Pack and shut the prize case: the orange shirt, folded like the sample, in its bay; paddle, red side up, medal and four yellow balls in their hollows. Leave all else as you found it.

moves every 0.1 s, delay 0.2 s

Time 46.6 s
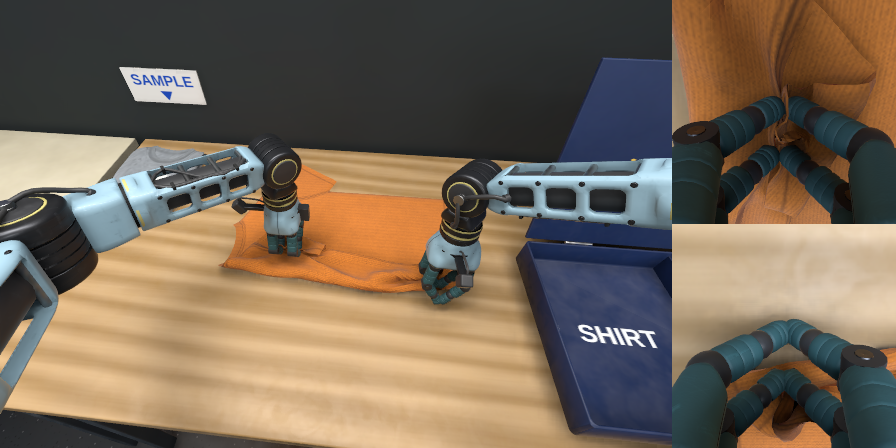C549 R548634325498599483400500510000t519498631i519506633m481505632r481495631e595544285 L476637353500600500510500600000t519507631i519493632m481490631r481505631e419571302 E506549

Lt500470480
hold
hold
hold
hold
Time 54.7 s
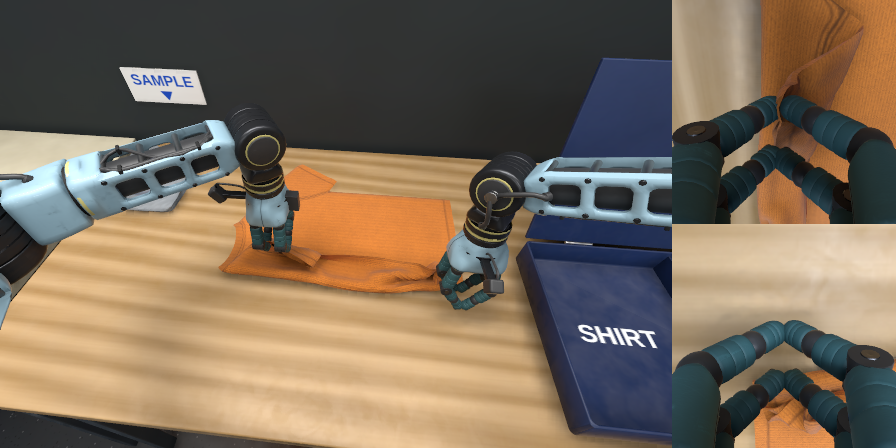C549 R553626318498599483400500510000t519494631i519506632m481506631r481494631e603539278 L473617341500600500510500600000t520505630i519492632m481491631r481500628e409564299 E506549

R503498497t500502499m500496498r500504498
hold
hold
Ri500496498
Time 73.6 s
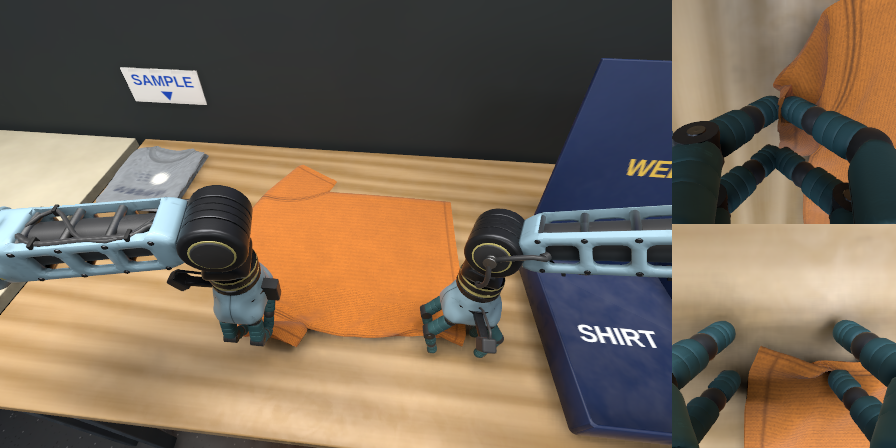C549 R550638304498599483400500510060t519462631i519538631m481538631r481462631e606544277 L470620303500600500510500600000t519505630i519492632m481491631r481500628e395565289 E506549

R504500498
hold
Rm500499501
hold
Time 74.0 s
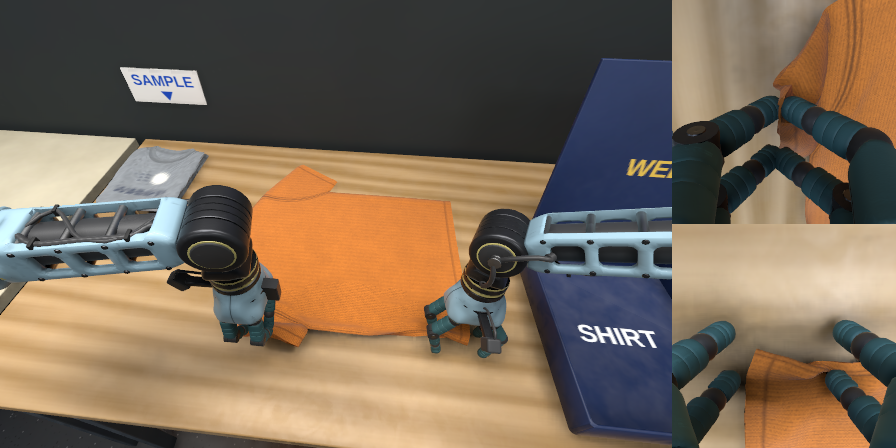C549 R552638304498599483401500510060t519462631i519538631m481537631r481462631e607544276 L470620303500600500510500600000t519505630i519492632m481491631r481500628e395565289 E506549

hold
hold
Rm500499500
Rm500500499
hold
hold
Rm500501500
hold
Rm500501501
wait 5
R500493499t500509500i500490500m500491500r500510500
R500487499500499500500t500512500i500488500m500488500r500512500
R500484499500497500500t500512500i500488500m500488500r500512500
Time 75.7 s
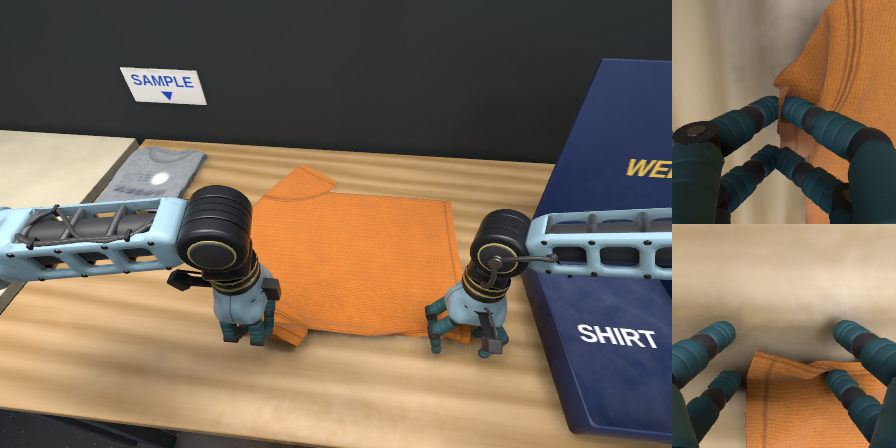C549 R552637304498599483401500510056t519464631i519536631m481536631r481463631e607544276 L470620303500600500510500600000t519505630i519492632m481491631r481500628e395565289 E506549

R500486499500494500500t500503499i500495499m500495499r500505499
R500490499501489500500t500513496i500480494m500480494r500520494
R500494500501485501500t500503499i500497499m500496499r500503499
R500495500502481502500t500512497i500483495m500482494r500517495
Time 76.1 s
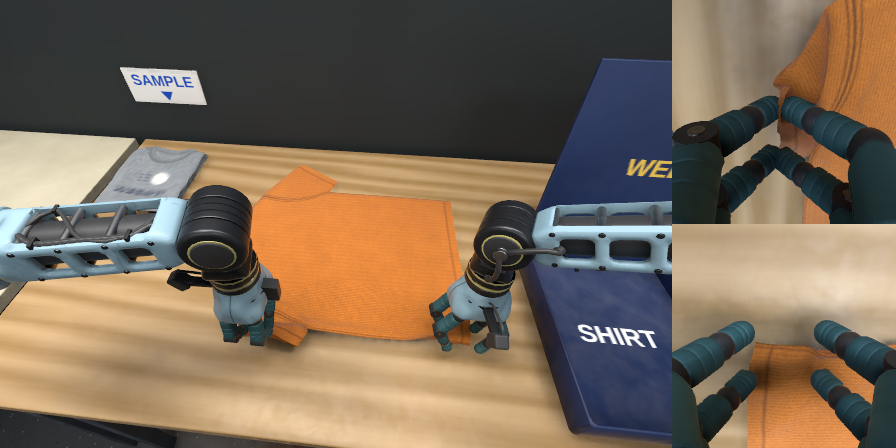C549 R552633304499599483400500504030t519477630i519523630m481523630r481477630e608542275 L470620303500600500510500600000t519505630i519492632m481491631r481500628e395565289 E506549

R500496500502479502500t500497502i500504502m500503502r500496502
R500496499502477502500t500505499i500490498m500491498r500509498
R500497499502476501500t500495502i500508503m500509503r500492503
R500497499502476501500
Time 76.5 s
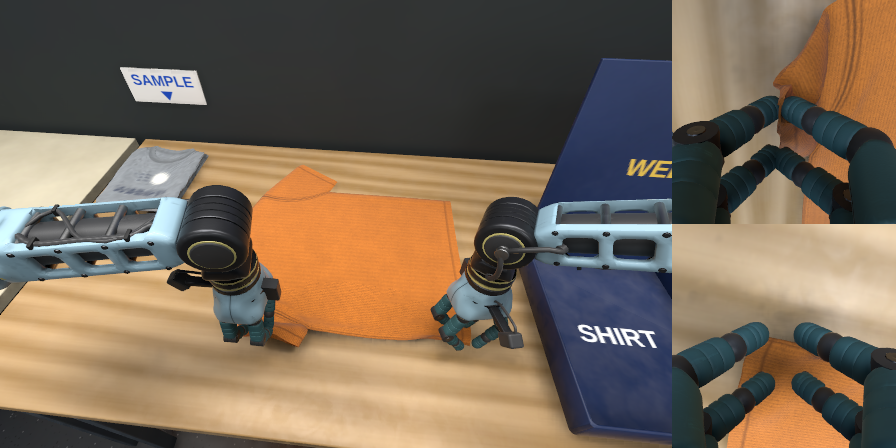C549 R552632304500599485401498485017t519482630i519515628m481514628r481485628e608542274 L470620303500600500510500600000t519505630i519492632m481491631r481500628e395565289 E506549

R499497500503477502500
R500497500503477502500
R500497500503477502500
R500498500502476502500
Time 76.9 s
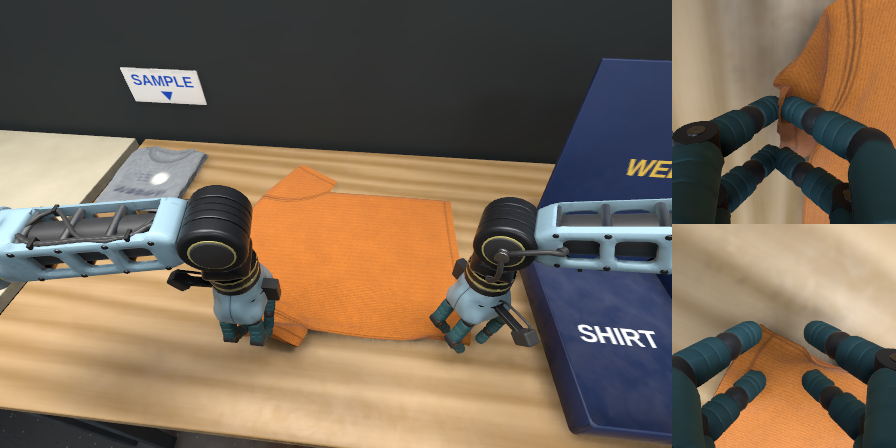C549 R552631304502599488410497457026t519479631i519521631m481521631r481479631e609542274 L470620303500600500510500600000t519505630i519492632m481491631r481500628e395565289 E506549

R500498500502476502500
R500498500502476502500e499497500
R500498500502477501500
R500498500503477501500
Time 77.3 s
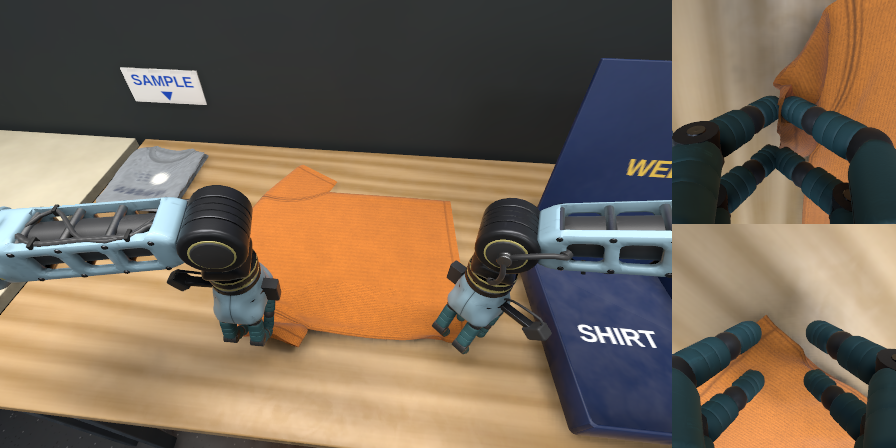C549 R552630305502600491422496437026t519479631i519521631m481521631r481478631e609542274 L470620303500600500510500600000t519505630i519492632m481491631r481500628e395565289 E506549

R500499500503477502500
R500499501502477502500
R500499501502476502500
R500499501502476501500
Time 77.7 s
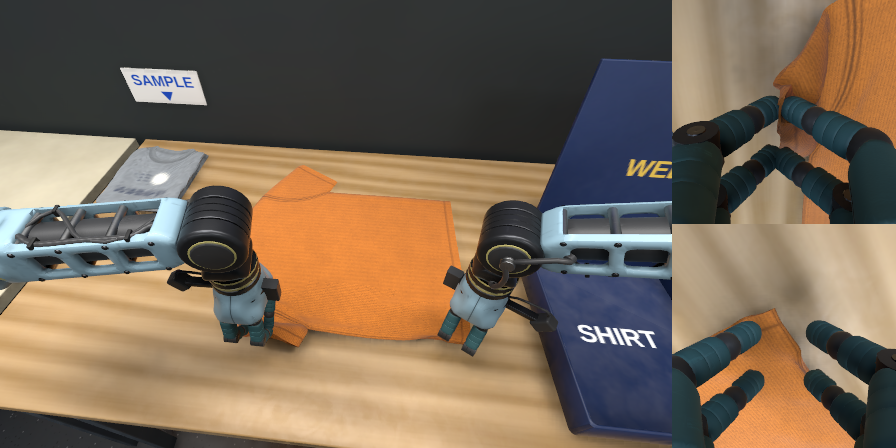C549 R552630305502600494441497419027t519479631i519521631m481521631r481478631e609541273 L470620303500600500510500600000t519505630i519492632m481491631r481500628e395565289 E506549

R500499501502477502500
R500500501502478502500
R500500501502480502500
R500500501502482501500
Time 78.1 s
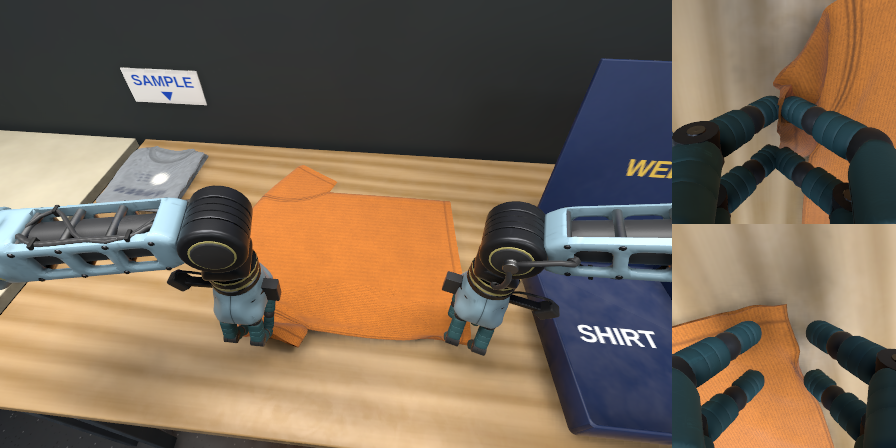C549 R552630306501600497468498405027t519479631i519521631m481521631r481478631e611541272 L470620303500600500510500600000t519505630i519492632m481491631r481500628e395565289 E506549

R500499500502485501500
R500499500502488501500
R500499500501491501500
hold
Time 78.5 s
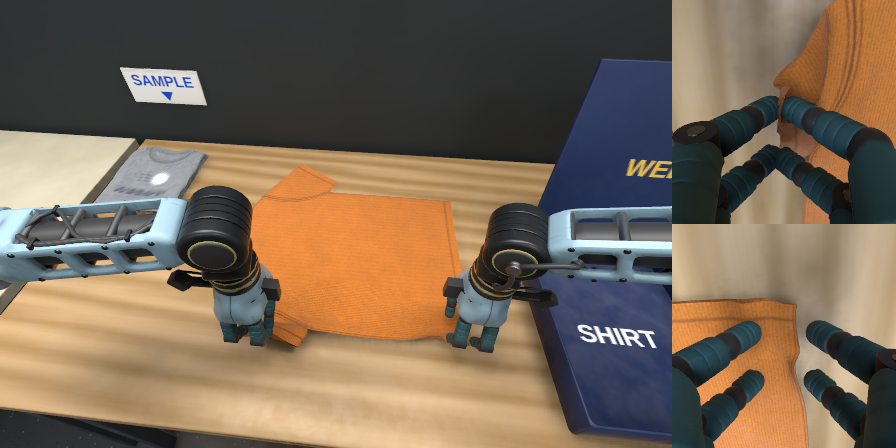C549 R552630306500600499485499401027t519479631i519521631m481521631r481478631e611542271 L470620303500600500510500600000t519505630i519492632m481491631r481500628e395565289 E506549

hold
hold
hold
R499501498
R498503498
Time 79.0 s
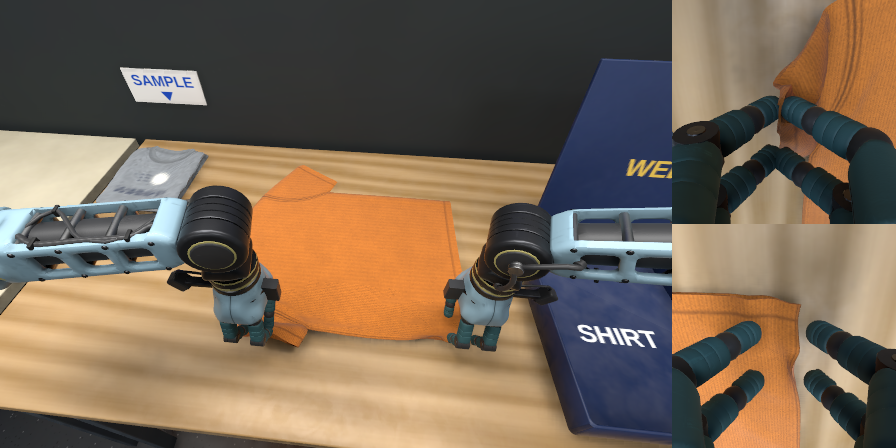C549 R552630307500600500490500400027t519479631i519521631m481521631r481478631e611542271 L470620303500600500510500600000t519505630i519492632m481491631r481500628e395565289 E506549

R496506498e499507503
R496509498e500510503
R496510498
R496511497
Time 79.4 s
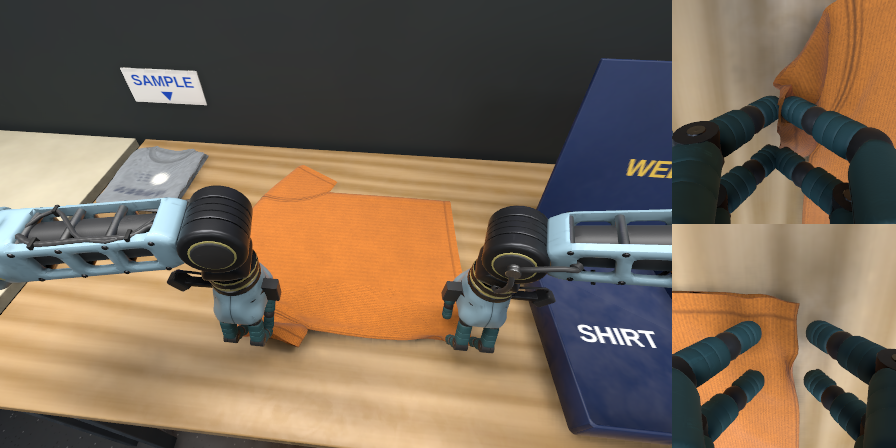C549 R551631306500600500490500400027t519479631i519521631m481521631r481478631e611542272 L470620303500600500510500600000t519505630i519492632m481491631r481500628e395565289 E506549

R497511498
R498511498
R499511499
R500511499
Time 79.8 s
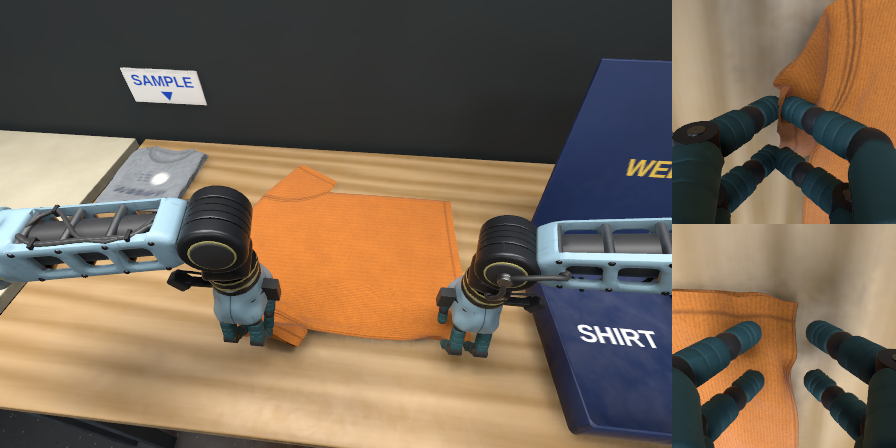C549 R550635306500600499490499400027t519479631i519521631m481521631r481478631e610546273 L470620303500600500510500600000t519505630i519492632m481491631r481500628e395565289 E506549

R500509499
R500507499
hold
hold
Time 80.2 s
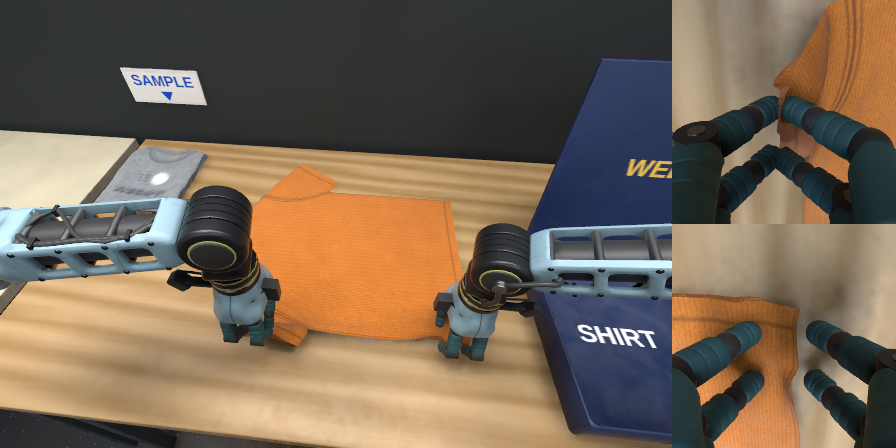C549 R550638306500600499490499401027t519479631i519521631m481521631r481478631e610547274 L470620303500600500510500600000t519505630i519492632m481491631r481500628e395565289 E506549

hold
Rt500499500
Rt500504500i500496500m500496500r500504500
R500501501
R500501502t500504500i500496500
R500501503t500504500i500496500m500496500r500504500
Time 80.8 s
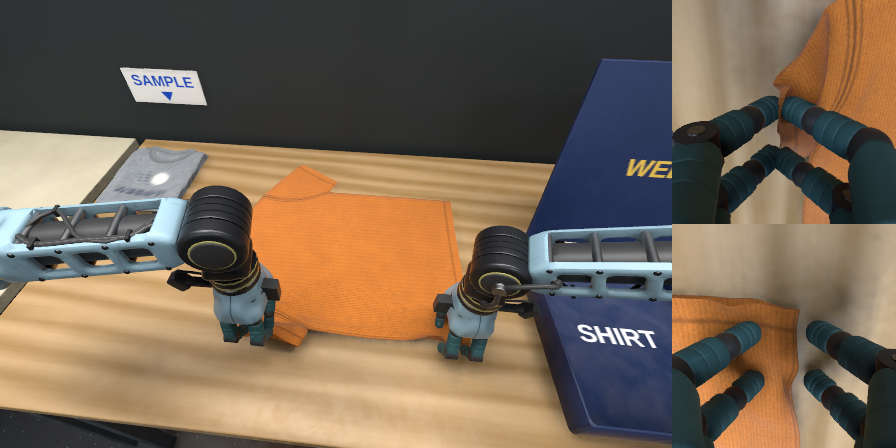C549 R550639306500600500490500401023t519480631i519520631m481520631r481480631e610547274 L470620303500600500510500600000t519505630i519492632m481491631r481500628e395565289 E506549

R500501503t500504500i500496500m500496500
R501500503t500504500i500496500r500504500
R501500503t500504500i500496500m500496500
R501500503t500504501i500496501m500496501r500503501
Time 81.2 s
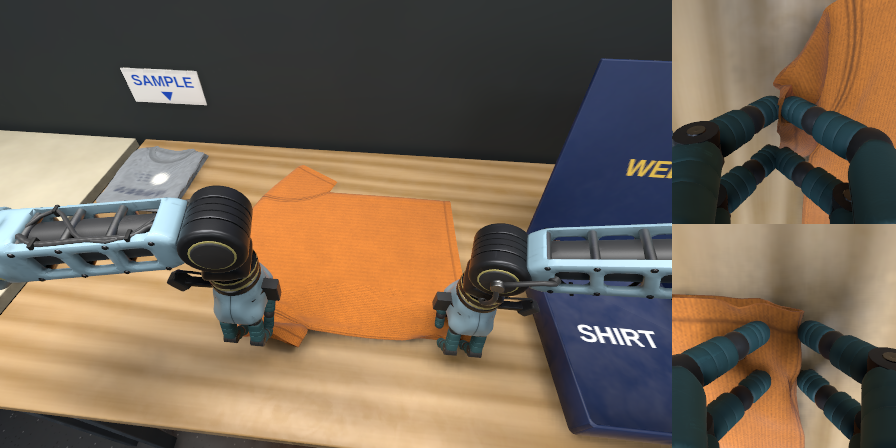C549 R550639307500600500490500400015t519485631i519516631m481516631r481484630e609547275 L470620303500600500510500600000t519505630i519492632m481491631r481500628e395565289 E506549

R500501503t500504501i500496501r500503501
R500501503t500504500i500495500m500495500r500503501
R501501502t500505500i500494500m500494500r500504501
Rt500505500i500493499m500494499r500504500
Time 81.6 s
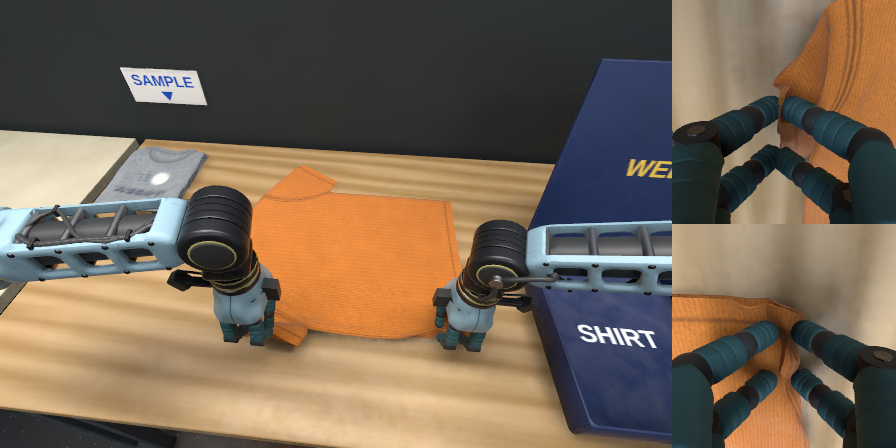C549 R550638308500600500490500401006t519490631i519512632m481512631r481488631e609548275 L470620303500600500510500600000t519505630i519492632m481491631r481500628e395565289 E506549

Rt500505500i500493499m500494499r500505500
Rt500501500i500494499m500493500r500506500
Ri500497498m500493499
Rt500503499i500495498m500496499r500503499
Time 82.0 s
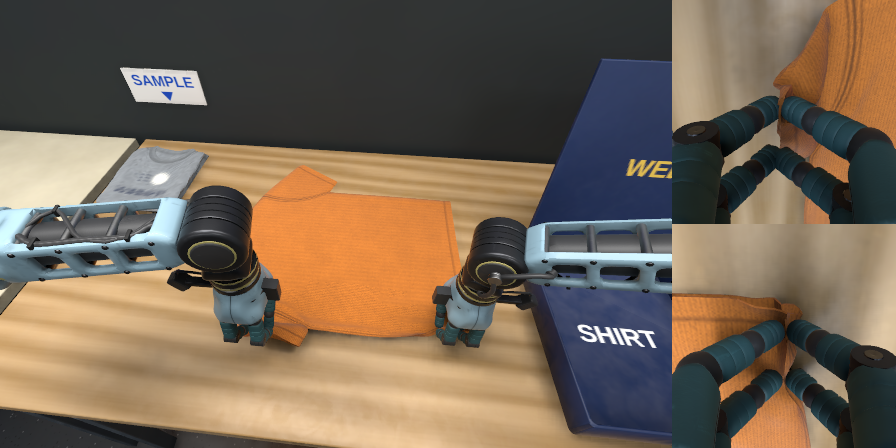C549 R550638309500600500490500400000t519493632i519510633m481508632r481491632e609548275 L470620303500600500510500600000t519505630i519492632m481491631r481500628e395565289 E506549

Rt500514493i500478489m500480489r500519490
Rt500524486i500464476m500466476r500533477
Rt500530479i500456464m500457464r500542465
Rt500530479m500458464
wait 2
R500499499 L500499501
R500496499 L500498503500501500500
R500493500499500500500 L501496506
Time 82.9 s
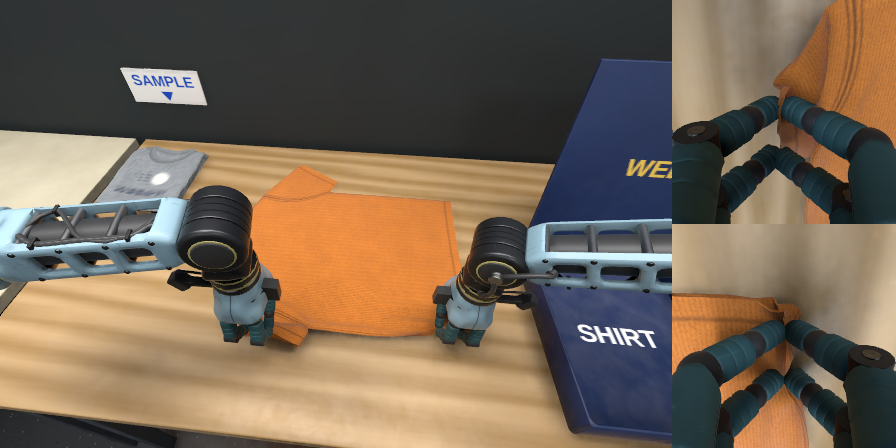C549 R550638309500600500490500400000t519494631i519508632m481507632r481492632e609548275 L470620303500600500510500600000t519505630i519492632m481491631r481500628e395565289 E506549

R500492501498500500500 L501493507500502500500
R500491502497500500500 L501491508
R500490503497500500500 L501489510499502500500
R501489504496500500500 L501488513499503500500
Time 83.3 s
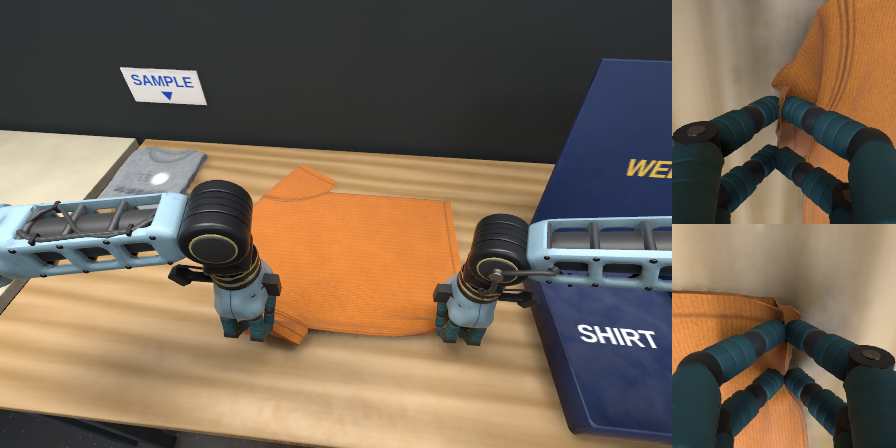C549 R550637309500600499490499400000t519494631i519508632m481507632r481492632e609547275 L470619305500600500511500599000t519505630i519492632m481491631r481500628e395564289 E506549

R501489505496500500500 L501487516499503500500
R501490507495500501500 L501487519499503500500
R501490508495500501500 L502487521499503500500
R501490510495500501500 L502488523499504500500
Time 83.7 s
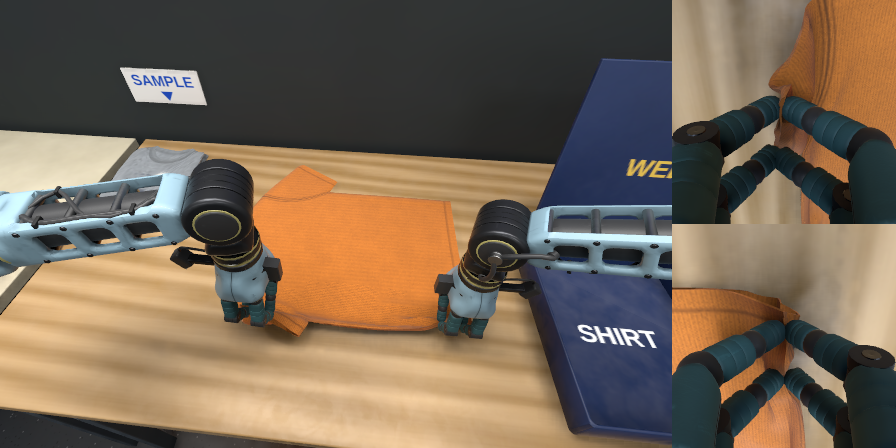C549 R551634311500600495490495401000t519494631i519508632m481507632r481492632e609546275 L470615309500600498514502599000t519505630i519492632m481491631r481500628e397563291 E506549

R501491510495500500500 L502489524499504500500
R502492511495500500500 L502490525499504500500
R501494511495500500500 L502492525499504500500
R502495511495500500500 L502494526499504500500
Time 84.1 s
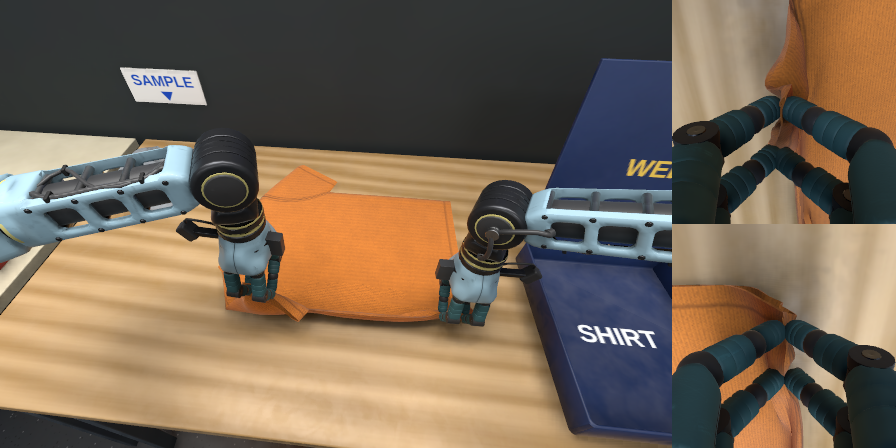C549 R551630314499599488490488401000t519494631i519508632m481507632r481492632e607546277 L471611317500600496518504598000t519505630i519492632m481491631r481500628e400562294 E506549

R501496511495500501500 L502495526499504500500
R502496512495500501500 L502497526499504500500
R501497512495500501500 L502499526499504500500
R502498512495500500500 L503501526
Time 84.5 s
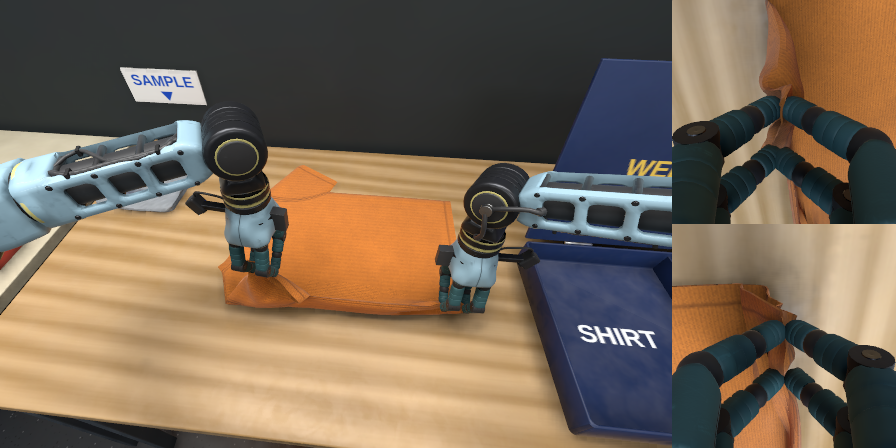C549 R551629318498598482490482402000t519494631i519508632m481507632r481492632e604546279 L472609326499600494522506597000t519505630i519492632m481491631r481500628e404561296 E506549

R501499511496500500500 L502502527500503500500
R502500511496500500500 L502504526500504499500
R501501511496500501500 L502505526499504499500
R501501511495500500500 L502507525499504500500
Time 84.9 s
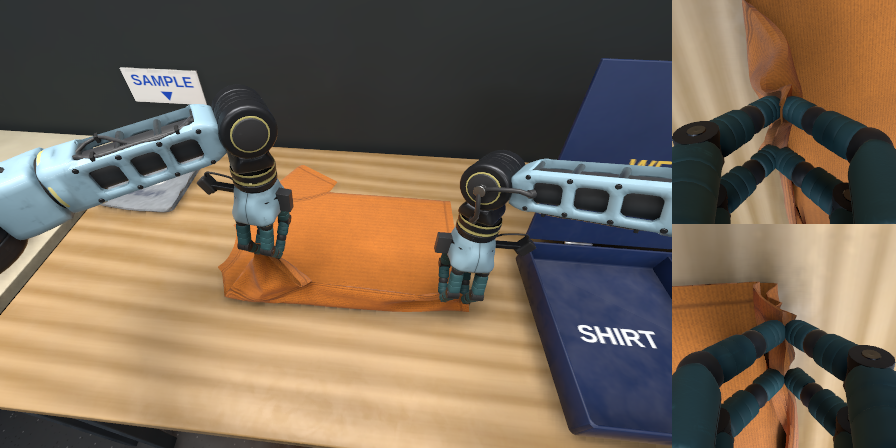C549 R552628322498597477491477403000t519494631i519508632m481508632r481492632e601547282 L473609335499600493526507596000t519505630i519492632m481491631r481500628e408561299 E506549

R501502511495500501500 L502509524499504500500
R501503510495500500500 L502511523500504500500
R502504509495500500500 L502512522500504500500
R502504509495500500500 L502513522500504500500
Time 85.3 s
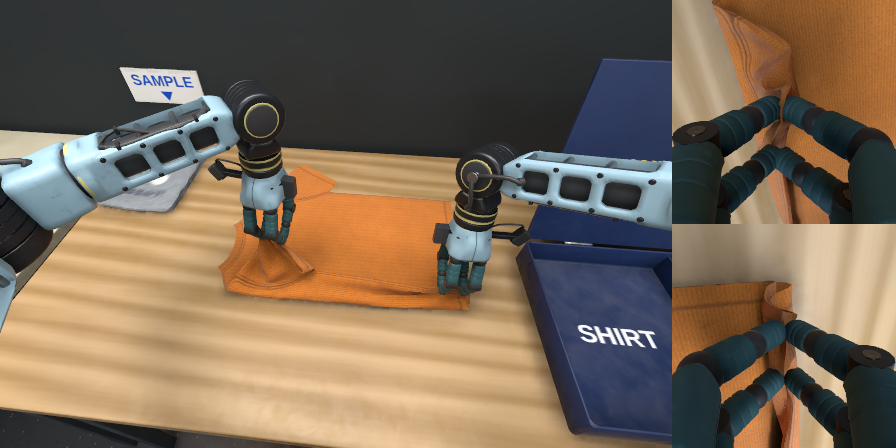C549 R552629325497596471491471405000t519494631i519508632m481508632r481492632e597549284 L473612343499600491530509595000t519505630i519492632m481491631r481500628e414562302 E506549

R501504508495500501500 L501515521499504500500
R501505508495500501500 L501517520499503499500
R501505507496500500500 L501518518499503499500
R501506506495500500500 L501519517499504500500
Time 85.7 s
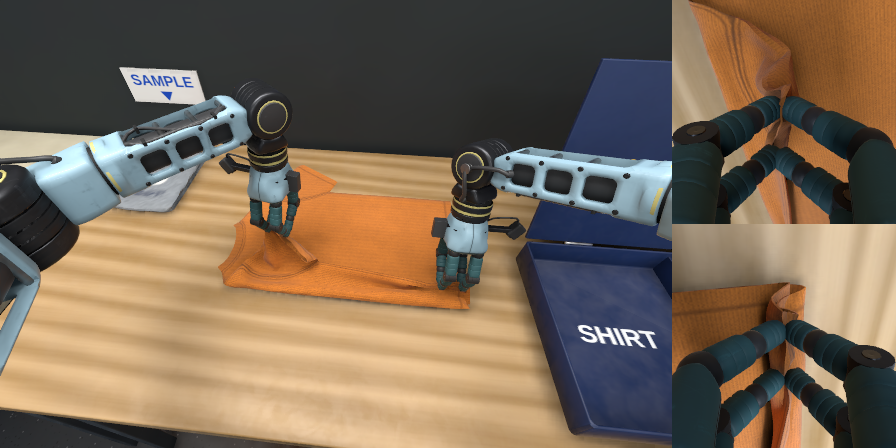C549 R553630328496594465491465407000t519494631i519508632m481508632r481492632e593552287 L474616350499599489535510593000t519505630i519492632m481491631r481500628e419563304 E506549

R500506506496500500500 L501519516500504500500
R500506505495500501500 L501520514500504500500
R500506504496500501500 L501520511500503500500
R501505503496500500500 L501519508500503500500
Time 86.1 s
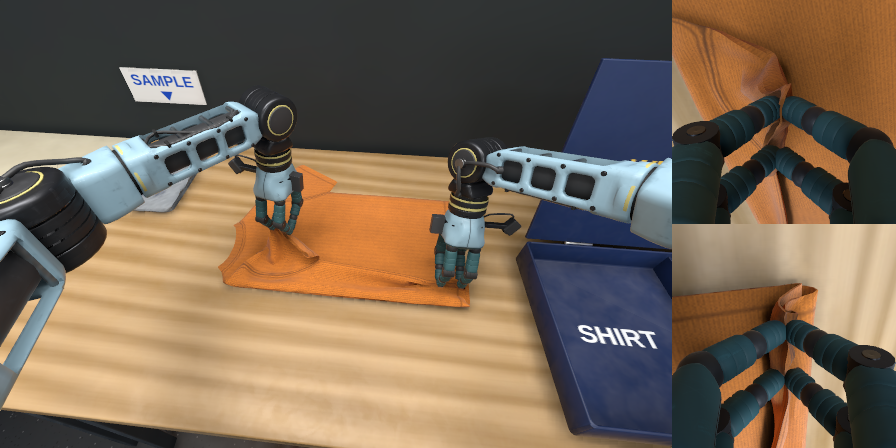C549 R553632331496592460491460409000t519494631i519508632m481508633r481492632e589555289 L474623356499599488538512592000t519505630i519492632m481491631r481500628e425565305 E506549

R501505502497500500500 L500517507500503500500
R501504502497500500500 L500514505
R500503501 L500512504500502500500
R500503500498500500500 L500510502
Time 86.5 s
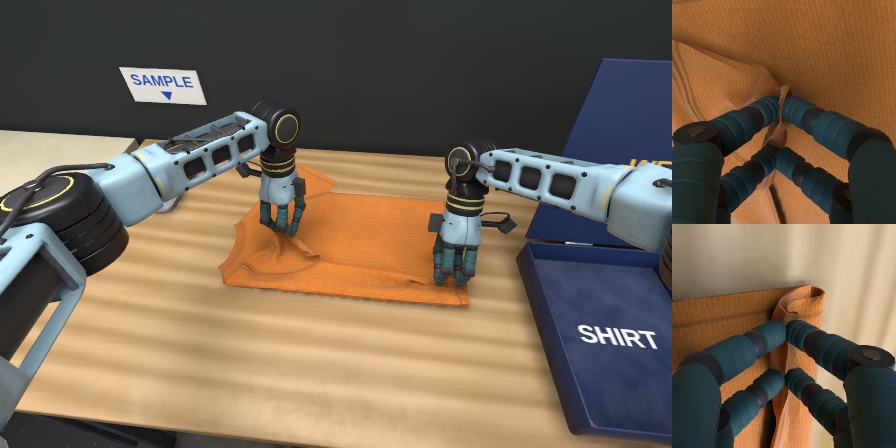C549 R553634332495590456492456411000t519494631i519508632m481508633r481493632e586557290 L475628359499599487541513590000t519505630i519492632m481491631r481500628e429567305 E506549

R500502500 L500508501500501499500
hold
R500500499
hold
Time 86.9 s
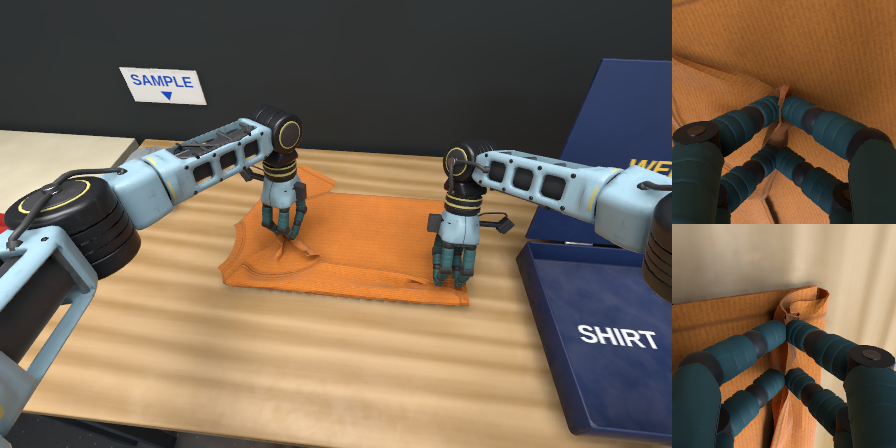C549 R553635332495588454492453412000t519494631i519508632m481508633r481493632e583559291 L474632361499599486543513589000t519505630i519492632m481491631r481500628e431569305 E506549

L500499499
hold
hold
R500499499499500500500
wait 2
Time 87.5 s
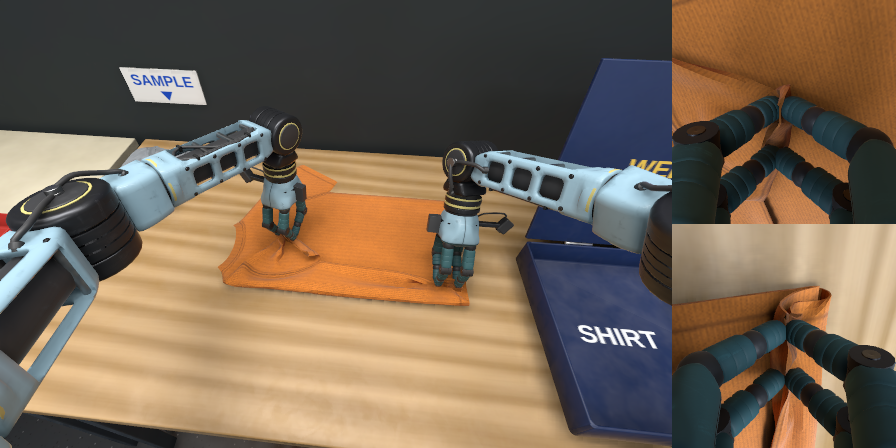C549 R553635333495588454492453412000t519494631i519508632m481508633r481493632e583559291 L475633361499599487543513589000t519505630i519492632m481491631r481500628e431569305 E506549

hold
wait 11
R500500499 L500502500
L500504500
R500501499 L500506501
